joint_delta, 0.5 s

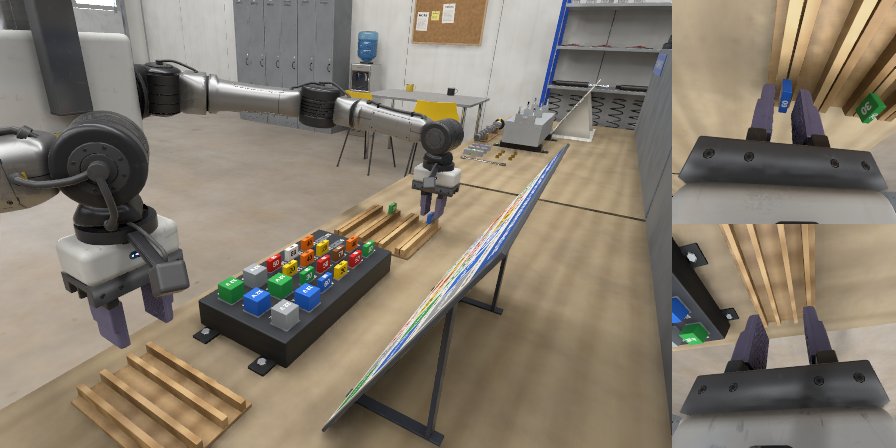R joints 85 38 -81 93 87 -97 55, 565 -197 134, 0 0 -100, 0 -100 0, 40. L joints 83 48 -87 53 88 -85 -85, 637 495 52, 0 0 -100, -100 0 0, 22. Torso joints 282. Base. Camera 928 -386 409, -49 77 -41, 84 55 3

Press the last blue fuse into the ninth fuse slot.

L487498502495498512498478 B500500500
